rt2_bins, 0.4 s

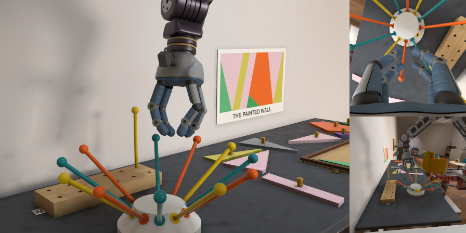R 248 -599 162, 23 14 -96, 43 -90 -3, 17, tips 18 -17 147, 18 16 147, -18 17 147, -18 -16 147. Base. Camera 758 -49 326, -67 -72 -18, -74 68 0

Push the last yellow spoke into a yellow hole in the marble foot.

0 148 67 129 76 201 145 221 128 128 128 128 128 128 128 128 128 128 128 128 128 128 128
